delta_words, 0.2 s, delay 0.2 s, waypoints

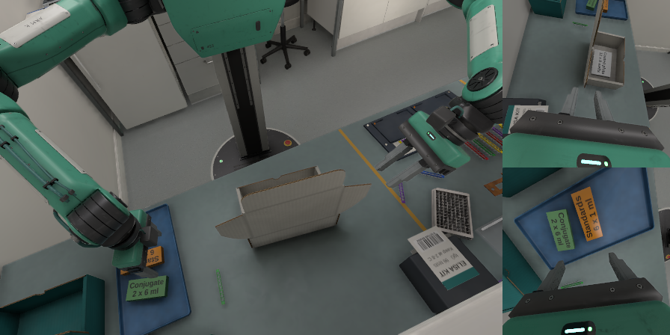R -316 583 184, 0 100 0, -12 0 99, 86. L 213 480 292, -62 77 -15, -24 0 97, 32. Base. Camera 689, -12 81 57, 99 14 0

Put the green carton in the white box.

R left 47 down 33 near 62 cw 1 close 6 L right 0 tipaway 0 B500500500
